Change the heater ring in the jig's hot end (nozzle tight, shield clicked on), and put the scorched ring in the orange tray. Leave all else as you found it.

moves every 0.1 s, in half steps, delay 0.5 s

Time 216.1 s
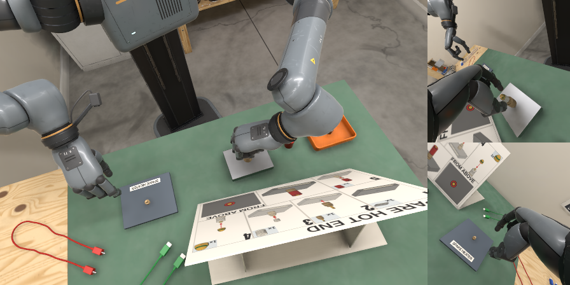C562 R429622292502600495542495409024t517518623i526574625m506544575r487541567e339553353 L510632314495600500600505499022t517480624i526427625m506456575r487460566e550583396

L561506524500410500500
L561504522500410500500e523462587
Re500500500 L561506524500410500500e513464577
L554512521500414500500
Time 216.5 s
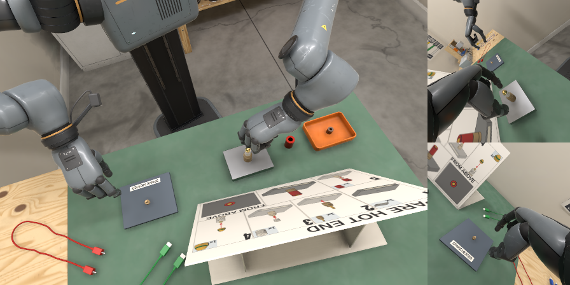C562 R429622292502600495542495409024t517518623i526574625m506544575r487541567e339553353 L520629317496600498590505543026t517483623i526425625m506456575r487460566e560579413

L548520518500416500500
L533532513500420498500
L517546507498428498500
L507544503498444498500
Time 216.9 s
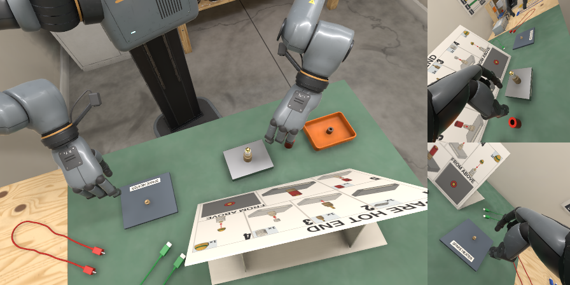C562 R429622292502600495542495409024t517518623i526574625m506544575r487541567e339553353 L533630322498600496543505590026t517483623i526425625m506456575r487460566e566571432

L504532499500462498500
L502520500500478498500
L500512500500490500500
L500506500500494500500
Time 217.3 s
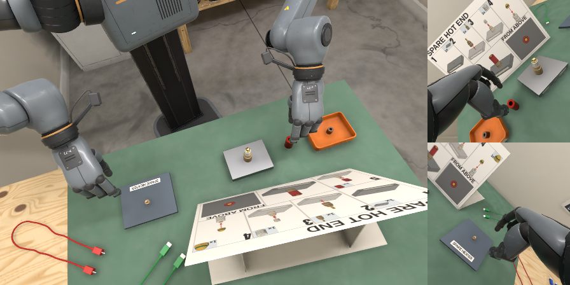C562 R429622292502600495542495409024t517518623i526574625m506544575r487541567e339553353 L540637326500600495486505599026t517483623i526425625m506456575r487460566e566575437

hold
hold
L500520502t500497500i500501500
L499536504t500495500i500504500
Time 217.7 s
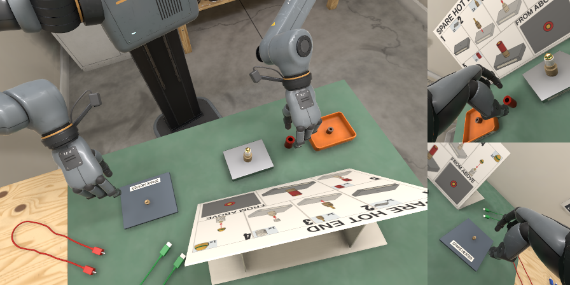C562 R429622292502600495542495409024t517518623i526574625m506544575r487541567e339553353 L541642326501600495468506594026t517483623i526425625m506456575r487460566e566580435

L498542502t500495500
L498538502t500496500i500504500
L500522502t500496500i500504500
hold
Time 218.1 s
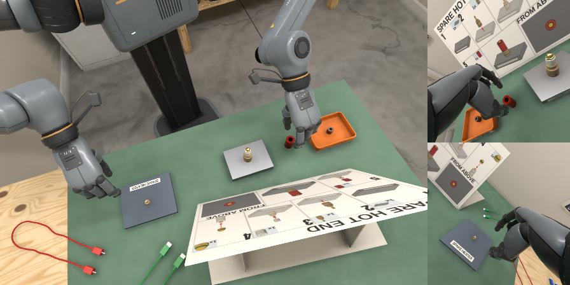C562 R429622292502600495542495409024t517518623i526574625m506544575r487541567e339553353 L541643326502600495466506594026t517483623i526425625m506456575r487460566e566581435

Lt500496500i500503500
L498500500t500496500i500504500
hold
Lt500496500i500504500
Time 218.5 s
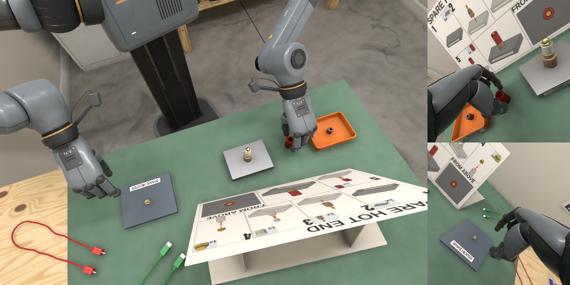C562 R429622292502600495542495409024t517518623i526574625m506544575r487541567e339553353 L541651326502600495466506594018t517477624i526430625m506456575r487460566e566585435

Lt500496500i500504500
Lt500496500i500501500
Lt500495499i500505499m500500499
L500498500t501489496i499511496m500500497r500500497
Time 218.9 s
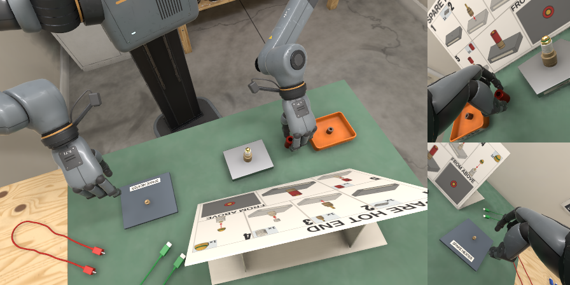C562 R429622292502600495542495409024t517518623i526574625m506544575r487541567e339553353 L541651326502600495466506594011t517473624i525434625m506456575r487460566e566585435

L500488500t502483494i499517493
L500472500i499516494m500500497r500500497e502478500
L500450500t503483495i499516495m500500497r500500497
L500432500m500500497r500500497
L491418495m500500497r500500497
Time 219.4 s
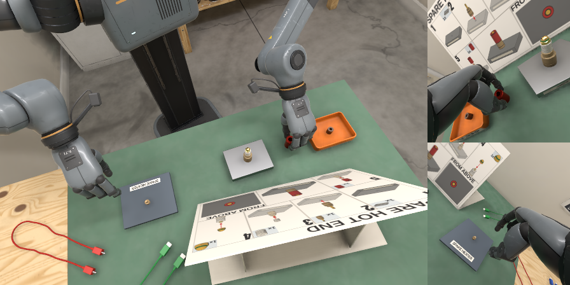C562 R429622292502600495542495409024t517518623i526574625m506544575r487541567e339553353 L541651326502600495466506594008t517471624i525435625m506456574r487460566e566585435

L478412492i499516494m500500497r500500497
L452432482502500500500
L426458472m500500497r500499498e492494442
L413484466e488502429
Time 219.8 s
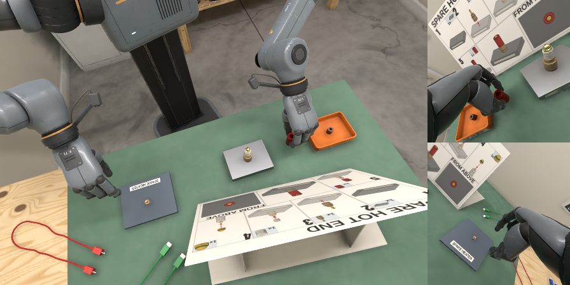C562 R429622292502600495542495409024t517518623i526574625m506544575r487541567e339553353 L541643326502600494466506594007t515470623i525437624m506456570r487460562e566580436

L413498466
L424504472t505483495m500499498r500499498
L437502478
L459502485
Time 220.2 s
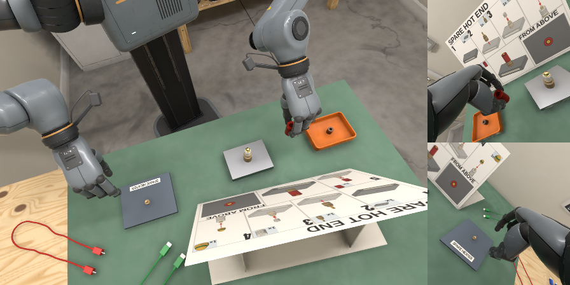C562 R429622292502600495542495409024t517518623i526574625m506544575r487541567e339553353 L533627324502600495466505594007t515470623i525437624m506456567r487460559e565575429

L474502490
L485500496
L494500499
L496500499
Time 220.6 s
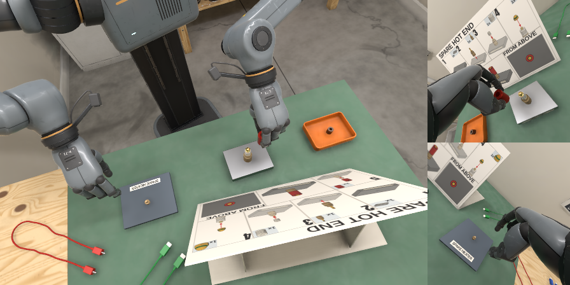C562 R429622292502600495542495409024t517518623i526574625m506544575r487541567e339554353 L516627317502600495466505594007t516470623i525437624m506455564r487459557e561578415

hold
hold
hold
L498508502t506473490i498525489r500499501
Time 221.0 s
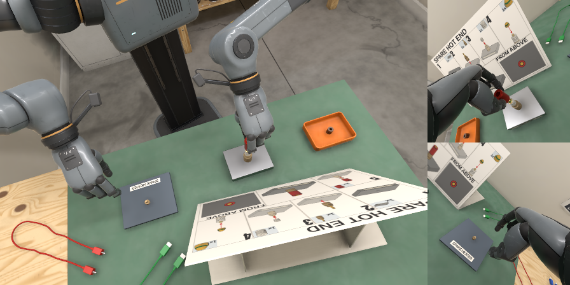C562 R429622292502600495542495409024t517518623i526574625m506544575r487541567e339554353 L510627315502600495466505594007t516470623i525437624m506455564r487458556e560579411

L496518503t507464484i497534482
L496526501t507464483i497534481r500499500
L500528500t508463482i497535480
L500528500
L500528502
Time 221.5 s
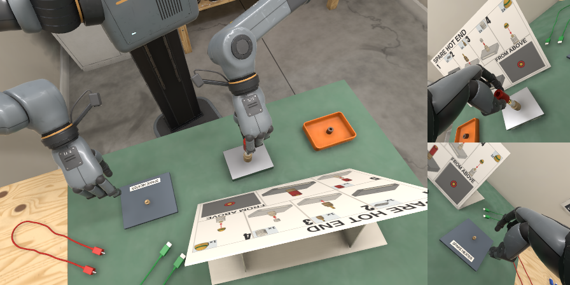C562 R429622292502600495542495409024t517518623i526574625m506544575r487541567e339554353 L510627315502600495466505594007t516470623i525437624m506455564r487458556e560579411

L500526502
L500526500e500506502
L500520500
L500514500
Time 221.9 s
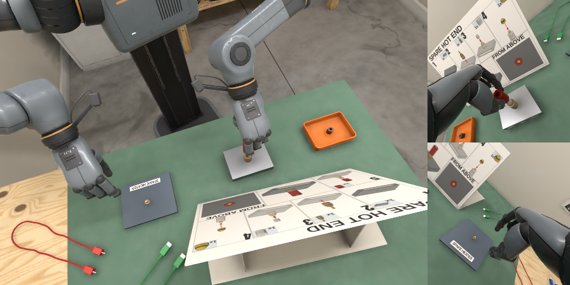C562 R429622292502600495542495409024t517518623i526574625m506544575r487541567e339554353 L510633315502600495466505594005t514468623i525437624m506455564r486457557e559583411

L500512500
L500516500t512464483
L500520500
L502522500
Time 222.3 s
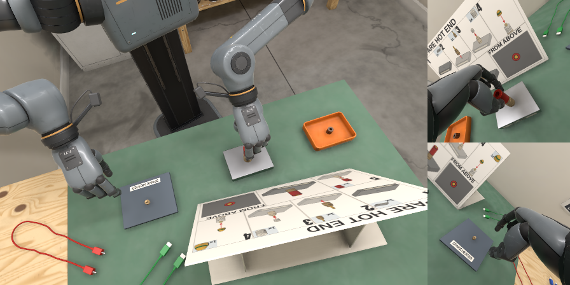C562 R429622292502600495542495409024t517518623i526574625m506544575r487541567e339553353 L510638315502600495466505594005t513468623i525438624m506455564r486457557e559585411

L502524500
hold
Lt508464483i497534481
hold
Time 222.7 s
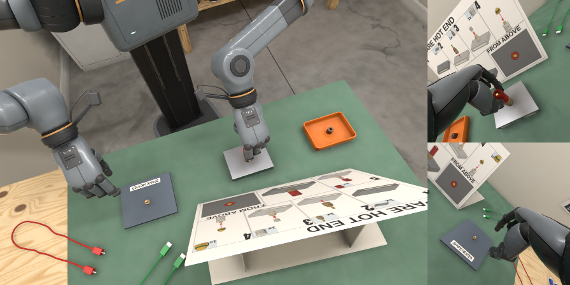C562 R429622292502600495542495409024t517518623i526574625m506544575r487541567e339553353 L509639315502600494466506594005t513468623i525438624m506455564r486457557e559585411

L502520500
L504510499
L504500499
L504496499
L502492500
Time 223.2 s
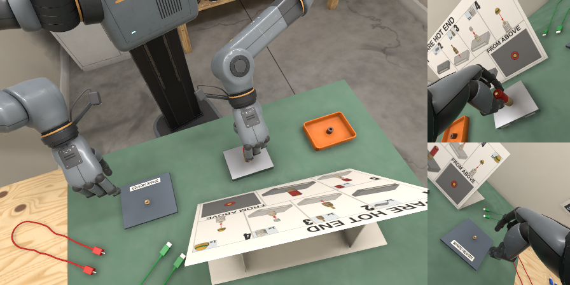C562 R429622293502600495542495409024t517518623i526574625m506544575r487541567e339553353 L509640315502600494466506594005t512468622i525438624m506455564r486457557e559586411

L502490500t514465484
hold
L502496502
Lt516465484
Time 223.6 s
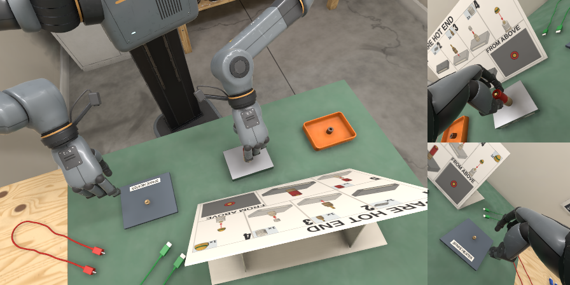C562 R429622292502600495542495409024t517518623i526574625m506544575r487541567e339553353 L509639315502600495466505594004t509467622i525439624m506455564r486457557e559585411

hold
hold
L500484500
L500470500
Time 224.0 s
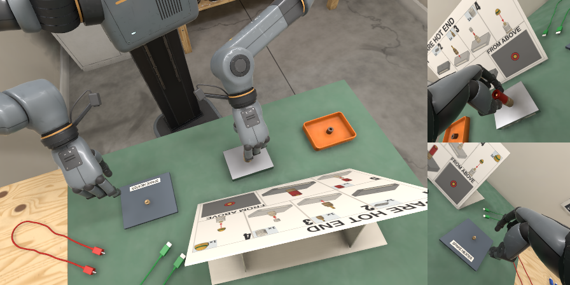C562 R429622292502600495542495409024t517518623i526574625m506544575r487541567e339553353 L509638315502600495466505594003t507467622i525439624m506455564r486457557e559585411

L500462500t515464483
L500460500
L500468500e502476500
L500478500e502480502
